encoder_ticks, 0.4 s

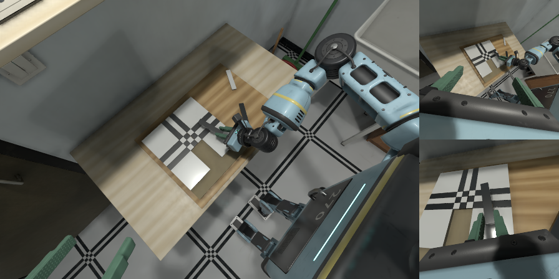R joints 92 30 -120 119 14 -70 -73, 460 -91 81, 74 15 -66, 19 -98 -1, 21. L joints 13 109 16 113 -37 59 -18, 389 314 456, 38 -64 -67, -70 -67 25, 110. Torso joints 510. Base. Camera 294 136 806, 23 -23 -95, -73 -68 -1
3098,2390,684,3404,2202,1252,1217,21,2201,3293,2227,3339,1629,2721,1845,110,510,0,0,2048

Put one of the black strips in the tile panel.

2995,2177,747,3369,2245,990,1313,13,2201,3293,2227,3339,1629,2721,1845,110,510,0,0,2048
